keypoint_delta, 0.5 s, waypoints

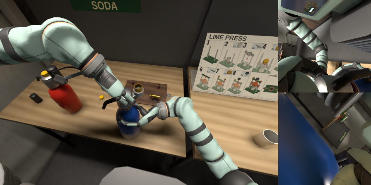R -61 386 215, -90 -1 44, -44 1 -90, 59, tips 9 2 104, 16 82 106, 3 66 105. L -57 293 212, 23 93 28, -73 -3 69, 44, tips 12 -9 104, 18 -66 105, 3 -65 105. Base. Head 12 43. Camera 558, -2 78 62, 100 3 0

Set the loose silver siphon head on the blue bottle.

R501501501493505486506503514t510531497i500479502m501488497 L500528501509501490489500510t503466491i499522495m500512497 B500500500 E499500
